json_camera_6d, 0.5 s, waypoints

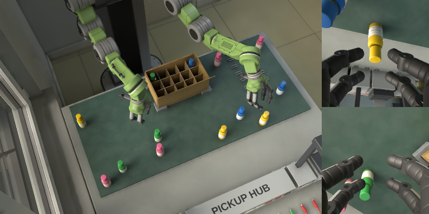R -87 35 1671, 4 47 88, 39 -82 42, 31, tips 19 -23 146, 18 23 147, -18 23 147, -18 -23 147. L 452 -21 1684, 34 75 57, 79 -56 25, 30, tips 18 23 146, 18 -23 146, -18 -23 147, -18 22 147. Base. Camera 1647, -4 -47 -88
{"right": {"position": [-0.087, 0.035, 1.671], "rotation": [-0.918, -0.331, 0.217, 0.394, -0.819, 0.417], "gripper": 0.031, "thumb": [0.019, -0.023, 0.146], "index": [0.018, 0.023, 0.147], "middle": [-0.018, 0.023, 0.147], "ring": [-0.018, -0.023, 0.147]}, "left": {"position": [0.452, -0.021, 1.684], "rotation": [-0.506, -0.363, 0.782, 0.791, -0.557, 0.253], "gripper": 0.030, "thumb": [0.018, 0.023, 0.146], "index": [0.018, -0.023, 0.146], "middle": [-0.018, -0.023, 0.147], "ring": [-0.018, 0.022, 0.147]}, "base": [0.000, 0.000, 0.000]}

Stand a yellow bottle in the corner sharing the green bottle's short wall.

{"right": {"position": [-0.087, 0.035, 1.671], "rotation": [-0.919, -0.328, 0.217, 0.392, -0.819, 0.419], "gripper": 0.030, "thumb": [0.019, -0.023, 0.146], "index": [0.018, 0.023, 0.146], "middle": [-0.018, 0.022, 0.147], "ring": [-0.018, -0.022, 0.147]}, "left": {"position": [0.460, 0.000, 1.704], "rotation": [-0.500, -0.368, 0.784, 0.798, -0.548, 0.251], "gripper": 0.030, "thumb": [0.018, 0.023, 0.146], "index": [0.018, -0.022, 0.146], "middle": [-0.018, -0.024, 0.147], "ring": [-0.018, 0.023, 0.147]}, "base": [-0.001, 0.001, 0.000]}
